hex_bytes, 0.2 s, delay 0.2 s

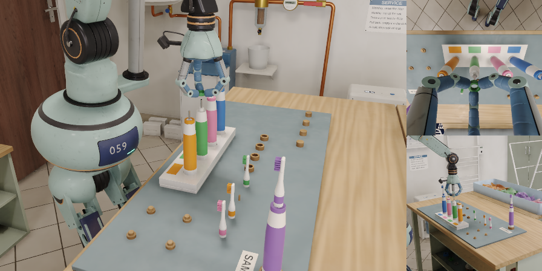R -5 291 819, 0 100 0, 77 0 64, 16, tips 0 -16 132, 14 8 131, -14 7 132. Base. Camera 486, 0 43 90, 100 0 0

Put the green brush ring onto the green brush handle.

800800828800800800FD8800800800800800800800800800800800800
